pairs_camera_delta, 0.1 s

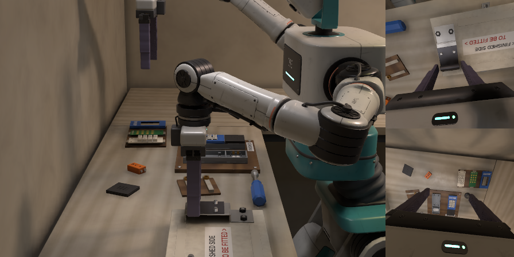R -117 -186 1664, 0 96 28, 7 -28 96, 128. L 3 148 1244, 0 96 28, -3 28 -96, 72. Base. Camera 560, 0 -96 -28

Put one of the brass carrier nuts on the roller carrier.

R: position x=+0 y=+0 z=+0 | L: position x=+0 y=-11 z=-3 rotation rx=+0.0 ry=-0.2 rz=-0.1 | base forward=+0 left=+0 turn_left=+0.0
